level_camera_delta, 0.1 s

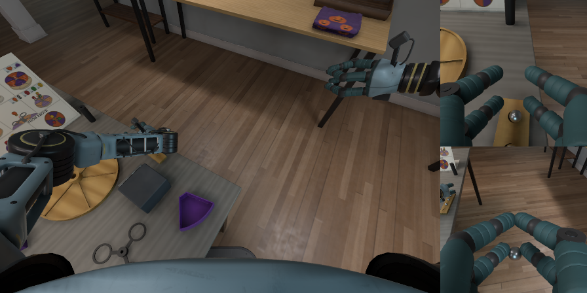R 293 307 413, -71 41 58, 63 0 77, 0, tips 19 -5 130, 19 8 130, -19 15 131, -19 -12 131. L -348 594 444, -80 41 45, 49 0 87, 20, tips 19 18 131, 19 -18 131, -19 -18 131, -19 19 131. Base. Head 0 57. Camera 658, 0 84 54, 100 0 0

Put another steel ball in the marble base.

R500500500500500500500t500502499i500497498m500495498r500506498 L501507500500500500499t500500500i500500500m500500500r500500501 B500500500 E500500
